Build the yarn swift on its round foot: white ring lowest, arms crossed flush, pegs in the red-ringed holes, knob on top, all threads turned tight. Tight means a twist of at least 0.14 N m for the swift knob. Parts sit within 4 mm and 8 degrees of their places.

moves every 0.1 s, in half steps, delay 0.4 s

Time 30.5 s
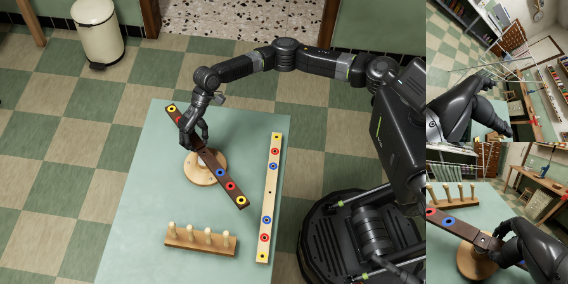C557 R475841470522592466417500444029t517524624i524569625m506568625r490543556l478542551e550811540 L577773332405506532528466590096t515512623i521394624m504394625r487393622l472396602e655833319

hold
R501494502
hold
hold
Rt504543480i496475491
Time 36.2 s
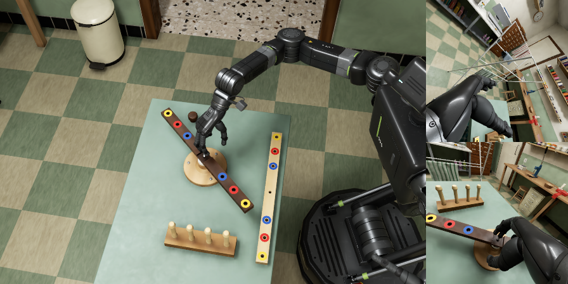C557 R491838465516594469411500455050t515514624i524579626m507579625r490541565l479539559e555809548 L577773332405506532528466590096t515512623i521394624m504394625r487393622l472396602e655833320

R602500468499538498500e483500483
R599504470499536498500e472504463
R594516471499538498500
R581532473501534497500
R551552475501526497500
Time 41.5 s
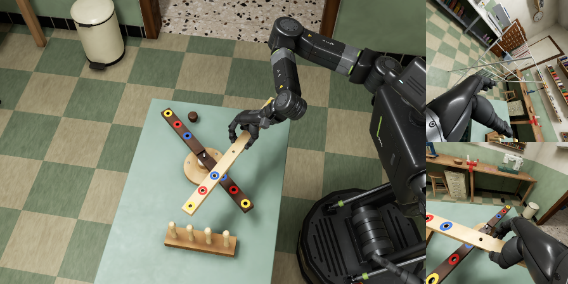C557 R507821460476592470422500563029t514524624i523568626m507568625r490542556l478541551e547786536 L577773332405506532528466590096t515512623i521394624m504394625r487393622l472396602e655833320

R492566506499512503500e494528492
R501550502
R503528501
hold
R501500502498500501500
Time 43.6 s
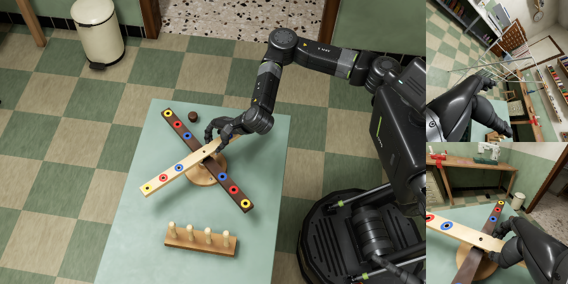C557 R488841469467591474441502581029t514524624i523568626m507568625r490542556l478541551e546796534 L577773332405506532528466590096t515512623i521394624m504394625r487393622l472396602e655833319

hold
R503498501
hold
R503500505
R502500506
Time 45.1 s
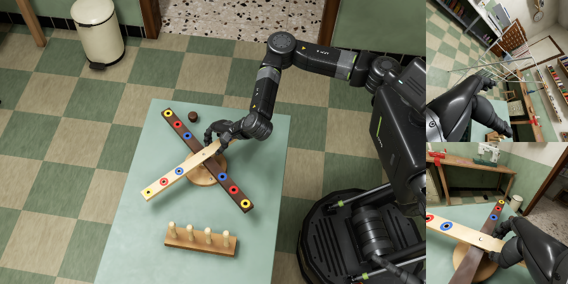C557 R488844469467593481441496581029t514524624i523568626m507568625r490542556l478541551e545798532 L577773331405506532528466590096t515512623i521394624m504394625r487393622l472396602e655833319

R505500504494500499500
R503500505493500500500
R502502503493500500500e504498509
R501504504494500502500
R501506504495500503500
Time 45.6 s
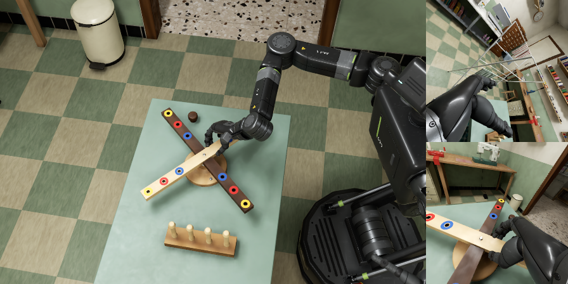C557 R488845469468593480441498581029t514524624i523568626m507568625r490542556l478541551e545798532 L577773332405506532528466590096t515512623i521394624m504394625r487393622l472396602e655833319

R499508503495500503500
R499504503
hold
hold
R501498502t504534487i498481494m499483494
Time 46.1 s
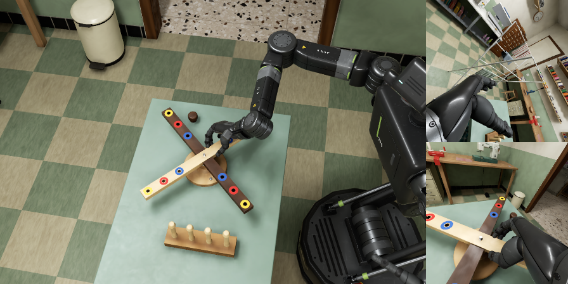C557 R488847469467591475442501581029t514524624i523568626m507568625r490542556l478541551e546799534 L577773332405506532528466590096t515512623i521394624m504394625r487393622l472396602e655833320

Rt501512497i500493498m499494498
Rt500499500i500501500m500501500
Rt500499500
Rt500499500i499502500m500502500
Rt500499500i500502500m500502500
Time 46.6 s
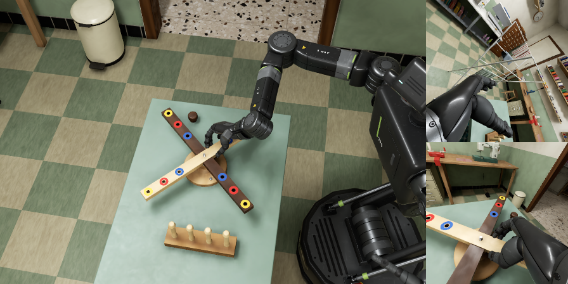C557 R488847469467591474442501581030t514524624i523568626m506569625r490542556l478541551e546800534 L577773332405506532528466590096t515512623i521394624m504394625r487393622l472396602e655833320

Rt501495500i500506500m500506500r500499501l500499501
Rt501494500i500506500m500507500r501497503l500499504
Rt501497500i500503500m500504500r500499506l500499503
Rt501500500m500499500r500499505l501499506
R501498502t500499500i500502500m500501500
R501488502t500493500i500508500m500508500r500500502l501499504
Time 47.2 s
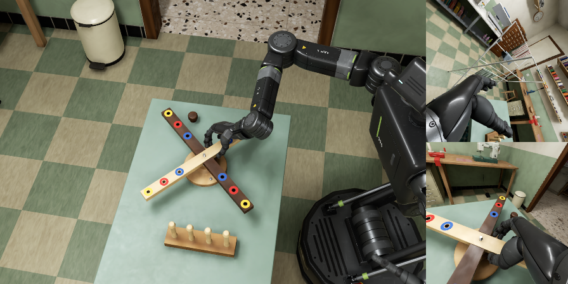C557 R488847469466591474442501581041t514518624i523574626m506574625r490542557l478541552e546800534 L577773332405506532528466590096t515512623i521394624m504394625r487393622l472396602e655833320

R501474502t500487500i500514500m500514500r500500502
R502462503t500484500i500517500m500517500r500500502
R502456503t500487500r500500502
R499460503m500507500r500500502
R499470503
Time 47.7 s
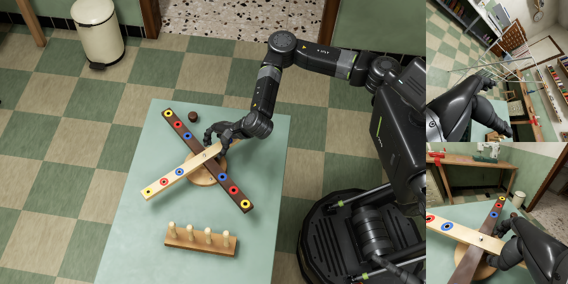C557 R488846469466591474442502581053t515513625i523581626m506581625r490540563l479539559e546799534 L577773332405506532528466590096t515512623i521394624m504394625r487393622l472396602e655833320

hold
R501494502
R501498502
hold
hold
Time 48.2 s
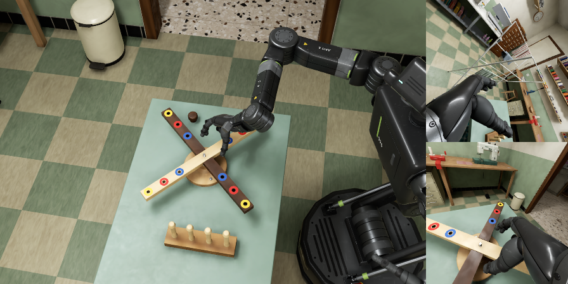C557 R488837469466591474442501581083t515497625i523595626m506596625r490540566l479539559e546796535 L577773332405506532528466590096t515512623i521394624m504394625r487393622l472396602e655833320

Rt500499500i499502500m499494499
Rt500496500i496505500m498473492
Rt501493499i494508499m499453470
Rt500492499i493507498m501457455
hold
Rt500497499i498502499
Rm500498493
Rm500500495
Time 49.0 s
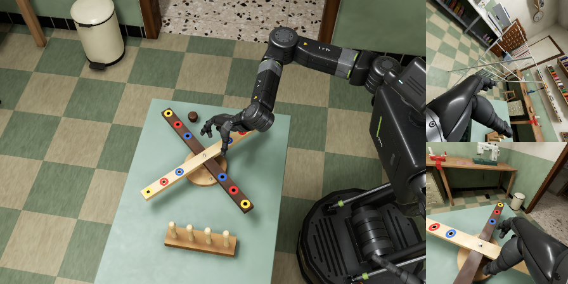C557 R488837469466591474441501581076t515493624i520601626m504567615r490540566l479539559e546796534 L577773332405506532528466590096t515512623i521394624m504394625r487393622l472396602e655833320

hold
hold
hold
hold
R490500482498490501500t500508502i500497501e497494492
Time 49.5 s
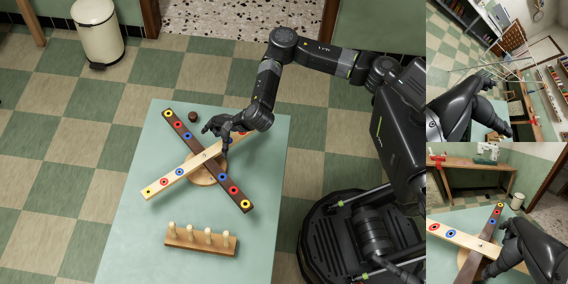C557 R488837469466591474441501581070t515488623i515604624m506543576r490540566l479539559e546796534 L577773332405506532528466590096t515512623i521394624m504394625r487393622l472396602e655833320

R478500462495482503500t500514502i500492501
R470500446493476505500t500516501i500488501
R467502442493474505500t500512500i500489500
R465502439493472505500t500510500i500490500
R464500442493472505500t500511500i500490500
R466500441492472506500t500513500i500489500e491504472
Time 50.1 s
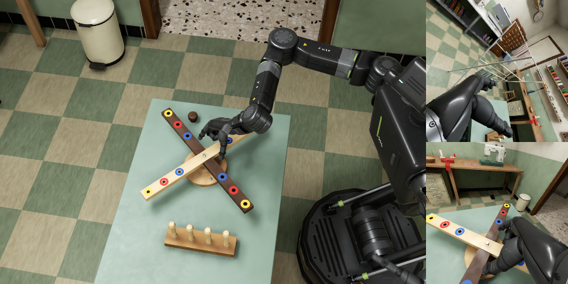C557 R485837463468590470435502576058t515498625i515597626m506544574r490540566l479539559e545795533 L577773332405506532528466590096t515512623i521394624m504394625r487393622l472396602e655833320

R466500441492472506500t500510500i500490500
R465500439493472507500t500509500i500489500
R465502439493472505500t500502499i500495499
R465500439493472505500t501518495i502480495m500500497r500501498l500500498
R466500441492472506500t500502500i500497500m499500500r500501500l500500501
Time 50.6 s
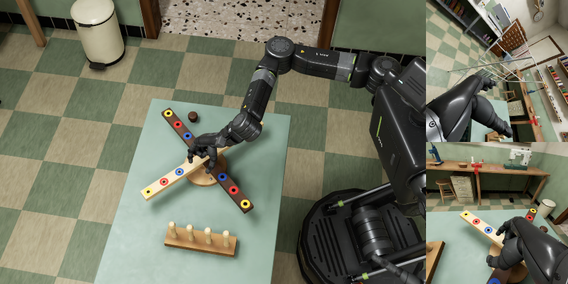C557 R476838447474586457418503557031t515516625i515580626m506544574r490540566l479539559e543797526 L577773332405506532528466590096t515512623i521394624m504394625r487393622l472396602e655833320

R466500441492472506500t500508499i500492499m500500499r500500499l501500500
R466502441492472506500t502519494i502481493m500500498r500500498l500501498e491506452
R467504438492472506500t500496501i499504501m500500501r500500501l500500501
R468510440493474505500m500500502l500500501
R473520441495482503500
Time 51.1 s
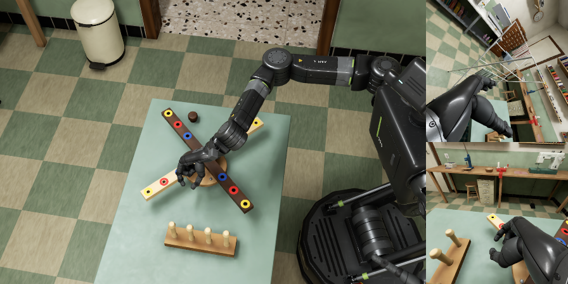C557 R467838430482583446406502535011t515528623i516565624m506543573r490541565l479539559e541800516 L577773332405506532528466590096t515512623i521394624m504394625r487393622l472396602e655833320

R478530444498490504500
R488534455
R493530469498498501500
R497520485
hold
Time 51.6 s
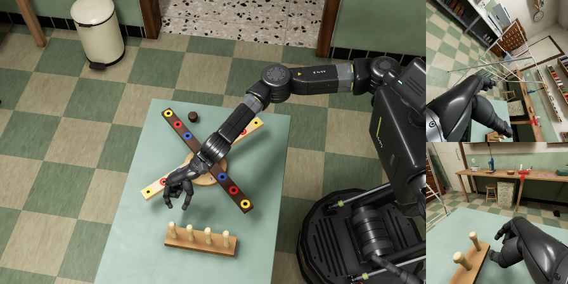C557 R460842413492579440401501514016t515525624i515568626m506543574r490541566l479539560e539803502 L577773332405506532528466590096t515512623i521394624m504394625r487393622l472396602e655833319

R502498503
hold
R502500499
R499508488
R500518478
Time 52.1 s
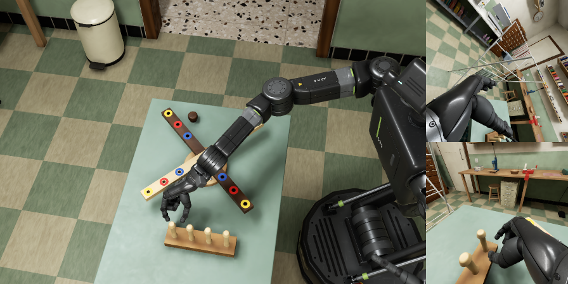C557 R458848407492579439401500513018t515524624i515569626m506543574r490541566l479539560e540807492 L577773332405506532528466590096t515512623i521394624m504394625r487393622l472396602e655833319

R498520472
R498516472t500503500i500497500
R498510477t500505500i500494500
R500506486t500505500
Rt500505500i500494500
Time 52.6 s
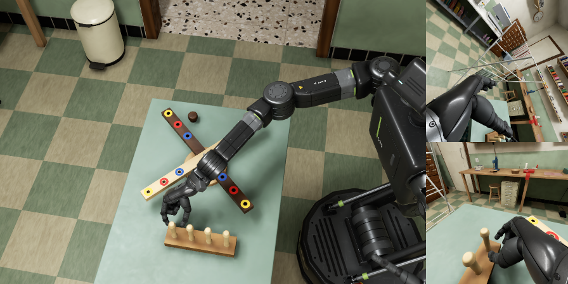C557 R458850404492579439401500512018t515524624i515569626m506543574r490541566l479539560e541809488 L577773332405506532528466590096t515512623i521394624m504394625r487393622l472396602e655833319

R502498499t500504500i501494500
Rt500504500i501494500
Rt500504500i501494500
Rt499500500i500498500
Rt500504499i500494498m500500499r500500499
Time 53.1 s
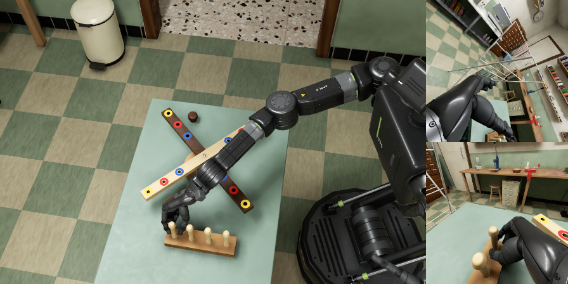C557 R457853399492579439401500513008t515530624i515562626m506543574r490541566l479539560e543810480 L577773332405506532528466590096t515512623i521394624m504394625r487393622l472396602e655833319

Rt500509497i501490496m500500497r500500497l500500498
Rt501512496i502488495l501500497
R502494503t501512496i502490496m500500497r500500497
R501480502t501513496i502489496m500500497r500500497l501501497
R499460506500502500500t501512497m500500497r500500497
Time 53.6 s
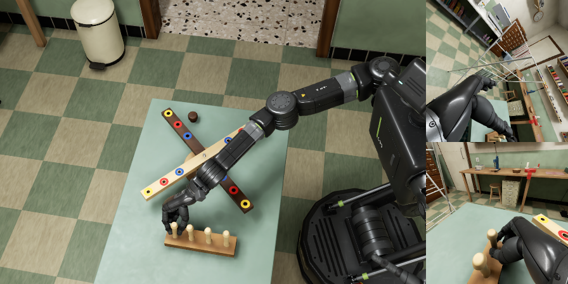C557 R457853399492579439401500513004t515531625i516558626m506543574r490541566l479539559e543810480 L577773332405506532528466590096t515512623i521394624m504394625r487393622l472396602e655833319

R496440519m500500497r500500497l500500498
R492428537502504499500m500500497r500500497l500500498e488458532
R487436562505510494500e489456540
R481448581509516492500m500500497r500501497l500501498e491460540
R477456594509520489500
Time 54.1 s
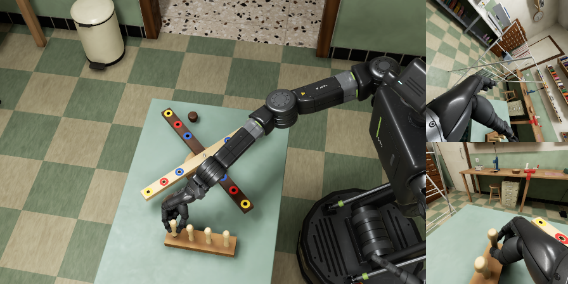C557 R457848400492579439401500513003t515533624i516557625m506544569r490541561l479540555e543808481 L577773331405506532528466590096t515512623i521394624m504394625r487393622l472396602e655833319

R477458594509520489500m500500497l500501498
R479462593512520489500
R481466589510518490500m500501498r499501499l500501499
R483478577509514492500
R485494566505510494500
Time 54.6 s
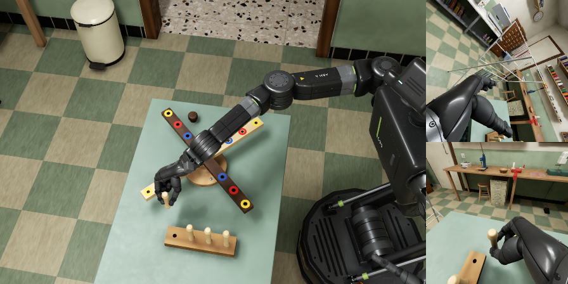C557 R452834418490583445403505526003t515533624i516557625m506544565r490541557l479541552e540798491 L577773332405506532528466590096t515512623i521394624m504394625r487393622l472396602e655833319

R491512540
R496520519502502499500
R502516506
hold
R501498502
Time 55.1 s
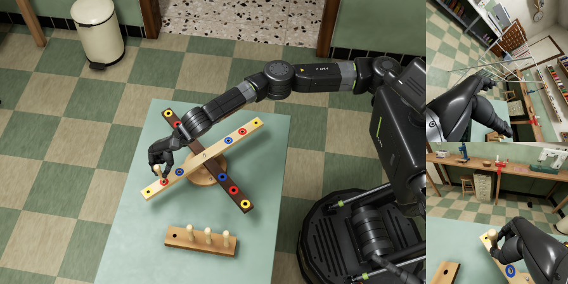C557 R447829438490587453408510538004t515533624i516557625m506545563r490542556l478542551e539794497 L577773332405506532528466590096t515512623i521394624m504394625r487393622l472396602e655833319

hold
R501498502
hold
R499508503495502493500
R498516501494504487500
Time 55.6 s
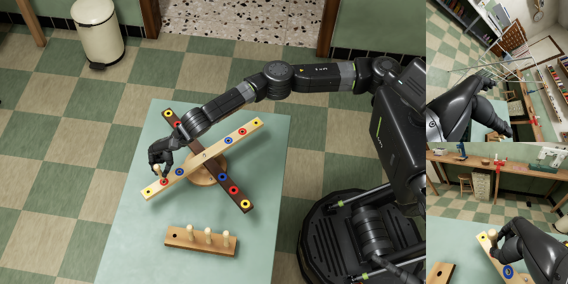C557 R447832439490588453408510539004t515533624i516557625m506545563r490542556l478542551e539795498 L577773332405506532528466590096t515512623i521394624m504394625r487393622l472396602e655833319

R498516501
R500510500t502512496r500501499
hold
R499502503
R498500501498500501500
R500502500495500503500
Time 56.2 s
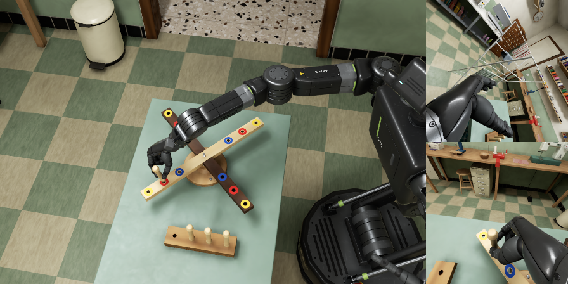C557 R446835439494587451410516540004t515533624i516557625m506545563r490542556l478542551e539796494 L577773332405506532528466590096t515512623i521394624m504394625r487393622l472396602e655833319

R505502504492500510500e498506546
R510504510489500515500
R512506511487500516500
R513510508487498516500
R511508505491498511500
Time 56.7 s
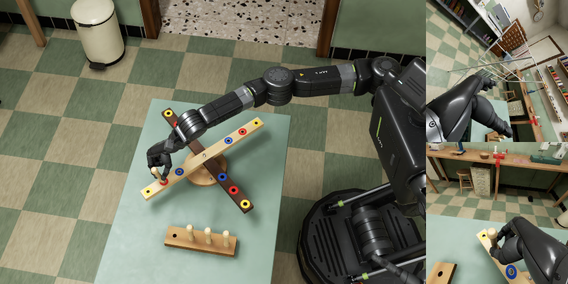C557 R446836439493586450409516539003t516533624i516558625m506545563r490543556l478542551e539797494 L577773332405506532528466590096t515512623i521394624m504394625r487393622l472396602e655833319

R508508504495498506500
hold
R501500502498500501500
hold
hold
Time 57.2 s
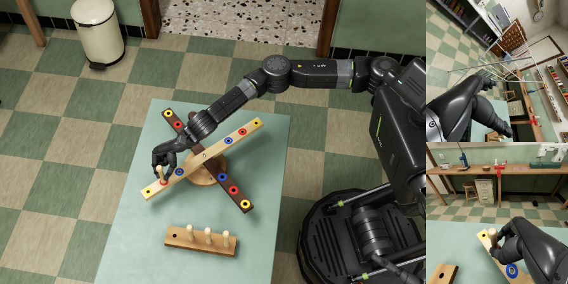C557 R447839440483580442408507538003t516533624i516558625m506545563r490543556l478542551e540801510 L577773332405506532528466590096t515512623i521394624m504394625r487393622l472396602e655833319

Rt501509498i501491498
Rt500503499i500497499
Rt500499500i500500499
Rt500499500i500501500
Rt500498500i500502500
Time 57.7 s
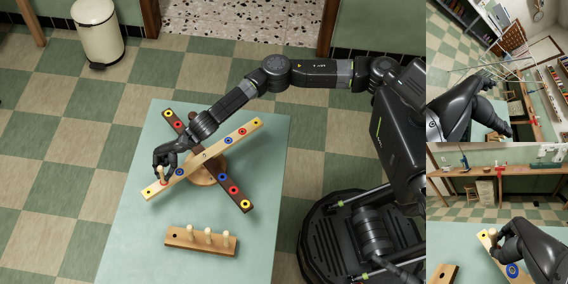C557 R448839440482579441408507538003t516533624i516558625m506545563r490543556l478542551e540802511 L577773332405506532528466590096t515512623i521394624m504394625r487393622l472396602e655833319

Rt500498500i500502500
Rt500497500i500503500
Ri499504500m500500502r500499502l500499501
Rt500499500m500499505r500499504l500498504
Rm500497506r500497504l501497504
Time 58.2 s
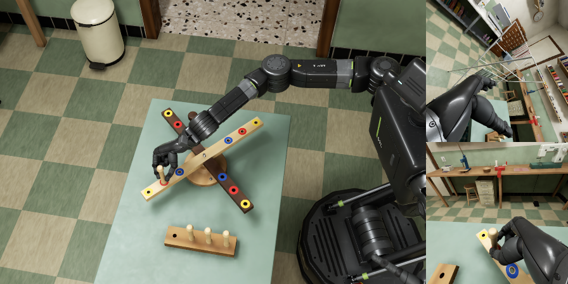C557 R448839440482579441408507538007t515531624i516560626m506545563r490543556l478542551e540802511 L577773332405506532528466590096t515512623i521394624m504394625r487393622l472396602e655833319

R502494506t500499500i500503500m500499506r500499505l501499505
R509480523t500496500i500505500
R515458539i500505500m500501504r500500502l500500503
R516426533501496502500m500500502r500500502e507464539
R516404513501490502500m500500502r500500502l500500502e505452521
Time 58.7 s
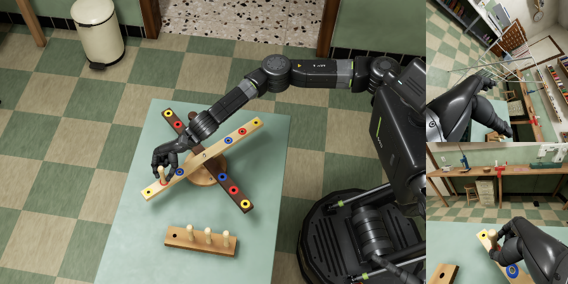C557 R448839440482579441408507538011t515528624i515564626m507543567r490541559l478540554e540802511 L577773332405506532528466590096t515512623i521394624m504394625r487393622l472396602e655833319

R525400480501486502500t500499500m500500502r500500502e502452499
R533412453501486502500r500500502e503460486
R545444428499486503500l501500501e497474475
R552476413499486503500e496488469
R557496407499486503500r500500501e495496465
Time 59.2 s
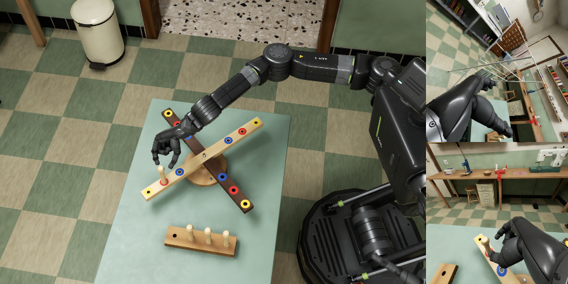C557 R450826445483579441406506535017t515525624i515570626m507543572r490540564l478539558e541795518 L577773332405506532528466590096t515512623i521394624m504394625r487393622l472396602e655833319

R557508407501486504500e494502460
R548538423501486504500e493518466
R539570437499486503500e495534475
R523592460499486503500
R512602475499486503500
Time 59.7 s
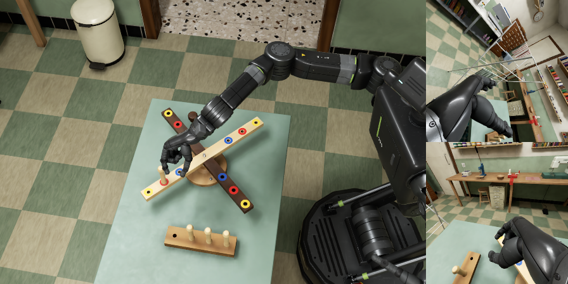C557 R462814426488579439403503523018t515524624i515570626m507543574r490540566l479539560e540789512 L577773332405506532528466590096t515512623i521394624m504394625r487393622l472396602e655833320

R507596478501490502500
R503578473500494500500
R502560472e501528470
R500544476
R501520487
